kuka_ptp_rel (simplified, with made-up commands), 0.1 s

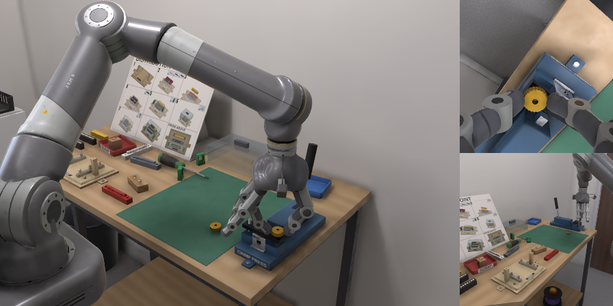R joints -31 50 -83 112 29 84 137, 483 -233 89, 0 0 -100, -59 81 0, 22, tips 0 -25 176, 30 107 171, 0 20 177, -30 95 176. Torso joints 662. Camera -176 -710 637, 66 62 -42, 68 -73 0

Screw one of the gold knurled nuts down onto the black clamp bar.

PTP_REL {A1 0.18, A2 0.63, A3 -0.37, A4 -0.10, A5 0.26, A6 0.89, A7 2.20}
GRIP(7.5)
SET_thumb({thumb_x 0.0, thumb_y -2.7, thumb_z 0.9})
SET_middle({middle_x 0.0, middle_y 5.5, middle_z 1.7})
